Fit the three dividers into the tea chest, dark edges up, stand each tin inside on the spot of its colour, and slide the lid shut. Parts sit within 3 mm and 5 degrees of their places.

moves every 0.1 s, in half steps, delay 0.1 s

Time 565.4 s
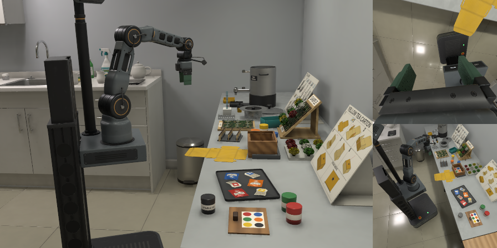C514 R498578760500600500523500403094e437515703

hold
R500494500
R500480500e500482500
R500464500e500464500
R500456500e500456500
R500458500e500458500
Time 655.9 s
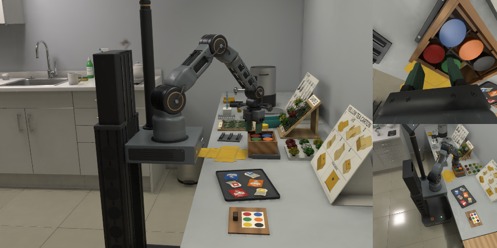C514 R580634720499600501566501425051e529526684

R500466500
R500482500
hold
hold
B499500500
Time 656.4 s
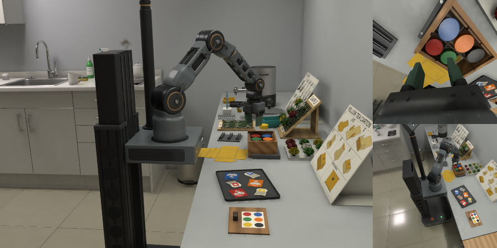C514 R580626720499600501566501425051e527523682

B492500500
B479500500
B464500500
R497498500498500499500 B453500500
R497498500 B446500500
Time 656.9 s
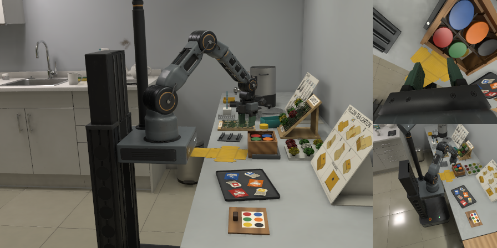C514 R569626721499600501566501425051e518523683

B442500500
B443500500
B449500500
B459500500
B473500500
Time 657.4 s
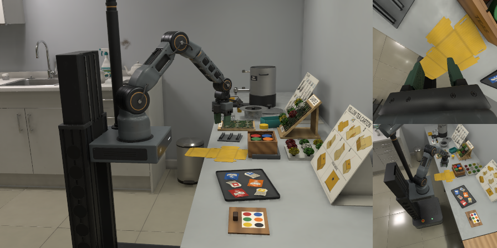C514 R540626726499600500566501425051e489523688

B488500500
B497500503
B500500509
R500500500 B500500518
B501500527
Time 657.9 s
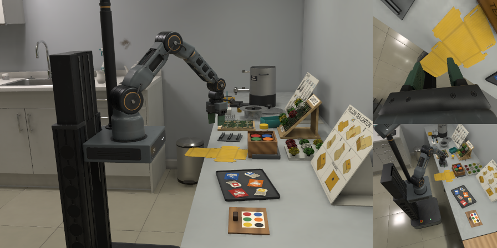C514 R535626729499600500568501426051e482523690

B501500534
R499500502 B500500540
B500500547
B500500553
B500500559
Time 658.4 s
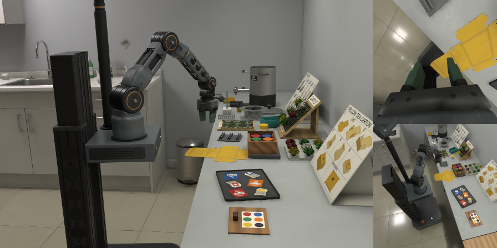C514 R523626745499600500578501437051e477523698

B500500563
R499500502 B500500569
B500500573
B500500577
B500500580
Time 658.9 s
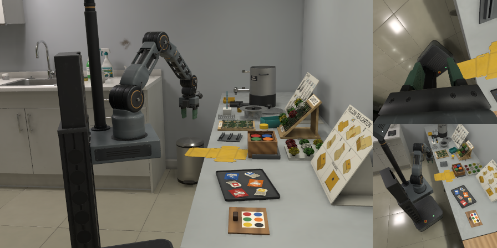C514 R499626768499600500591501459051e467523711

B500500582
B500500583
B500500585
B500500584
B500500583
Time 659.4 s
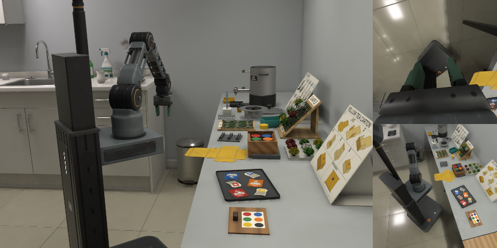C514 R462626787499600499599501489051e449523722

B500500582
B500500580
B500500578
B500500574
B500500569
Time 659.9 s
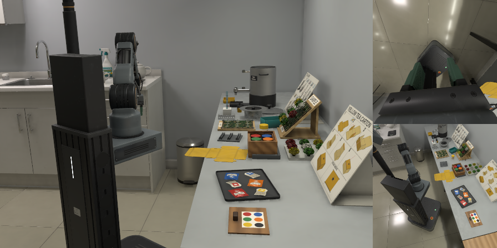C514 R422626793499600499598501519051e429523728

B500500564
B500500560
B500500554
B500500547
R503500500 B500500540
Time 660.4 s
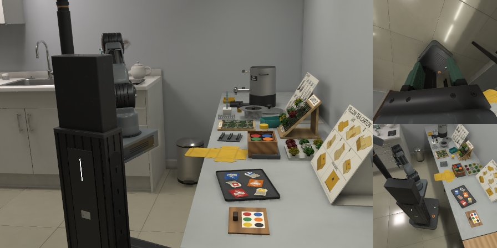C514 R393626790500600499591501540051e413523728

B500500533
B500500526
B500500518
R502500501 B500500511
B500500503
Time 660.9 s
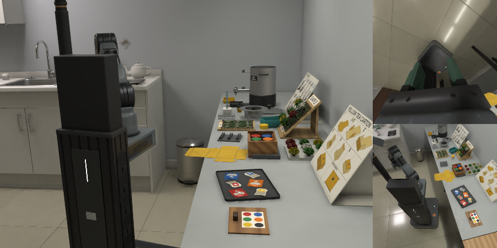C514 R380626786500600499587501550051e406523726

B502500495
B504500486
R502500501 B507500477
B510500469
R503500500 B513499462
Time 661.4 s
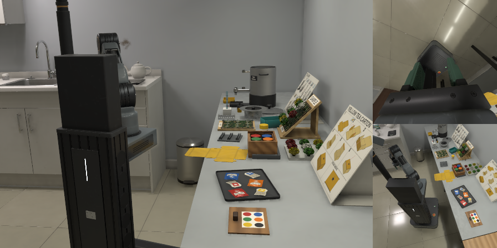C514 R386626790500600499589501546051e408523728

B515499455
B518499449
R502500501 B520499444
B522499437
R503500500 B523498432
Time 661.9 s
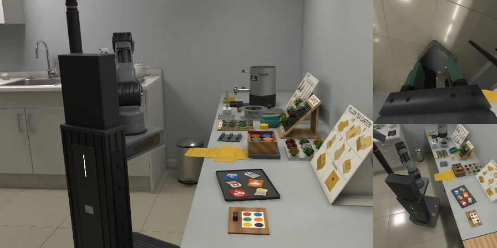C514 R415626803499600499596501529051e424523737

B525498428
B526498425
B527498422
R500498500500502500500 B528498419
B529498418
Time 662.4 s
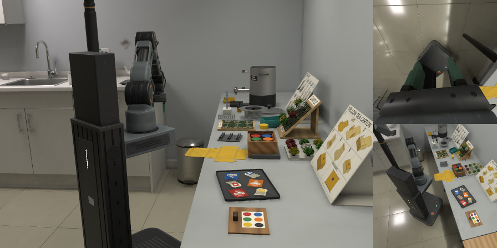C514 R463626811499600499600501500051e452523745

B529498418
R501500498 B529498416
B528498418
B528498420
B527498423
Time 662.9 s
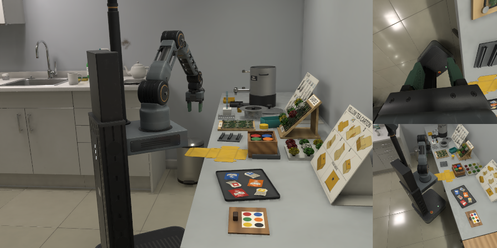C514 R515626804499600500595501469051e485523745

B525498426
B524498430
B523498436
R499500502 B521498441
B518498447
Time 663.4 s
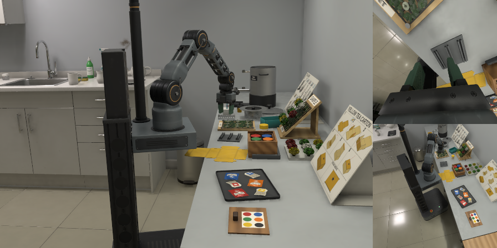C514 R556626786499600500583501445051e512523737

B516499454
B514499461
B512499467
B509499474
R499500502500498500500 B506499483
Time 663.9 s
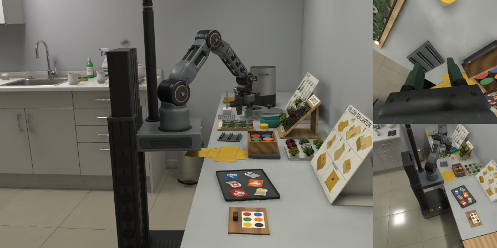C514 R577626771499600500574501432051e527523728

B503499491
hold
hold
hold
R505500504500506500521 B500500500
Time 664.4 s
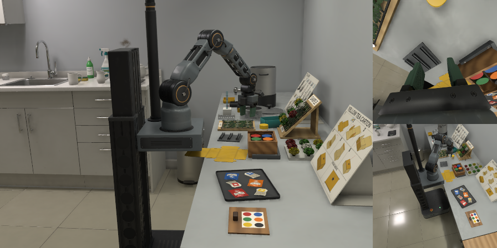C514 R580626768499600500573501431051e530523726

R512502510500514500500
R520504516500522500500
R525504520500530500500
R528504523500534500500
R531504525498536499500
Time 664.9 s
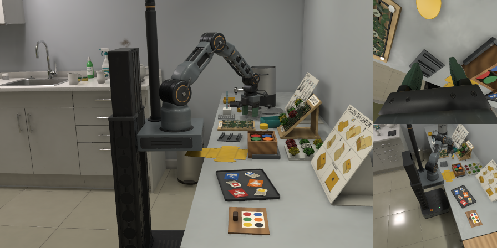C514 R585627772499600500558501419064e532526728

R528504525498538499500
R528504525501538498500
R528506523501538498500
R525506520500538500500
R523506519500538500500
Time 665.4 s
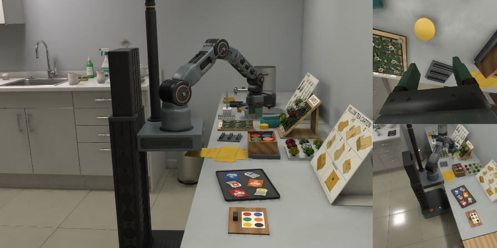C514 R592629779499600500526500403072e537534732

R522508518501538498500
R520508516501538498500
R520510516500538500500
R522518520500534500500
R525524523498532499500
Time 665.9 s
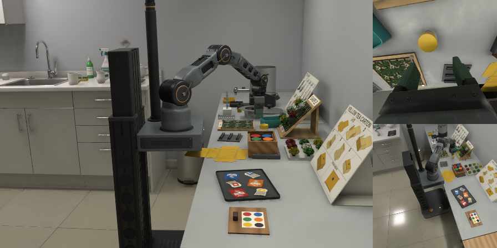C514 R598631784499600500490500400072e540541735

R519522515498524499500
R508518506501516498500
R502508501501510498500
R500502500
hold
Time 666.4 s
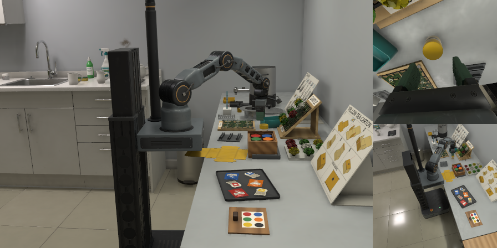C514 R601635787500600500473500404072e543549738

hold
R503514500500498500494
R503528500
R502540501
R502540501
